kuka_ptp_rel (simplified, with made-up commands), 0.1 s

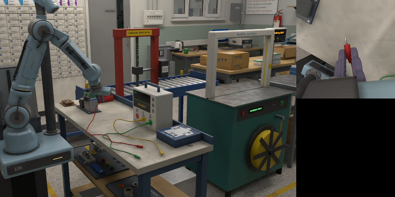R joints -76 15 13 125 27 30 -79, 22 441 128, -29 33 -90, 76 65 -1, 10. Torso joints 506. Base. Camera 1550 -263 587, -80 54 -26, 56 83 0

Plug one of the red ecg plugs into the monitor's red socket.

PTP_REL {A1 -0.52, A2 1.45, A3 -2.87, A4 -1.70, A5 -0.11, A6 -1.46, A7 4.69}
GRIP(0.0)
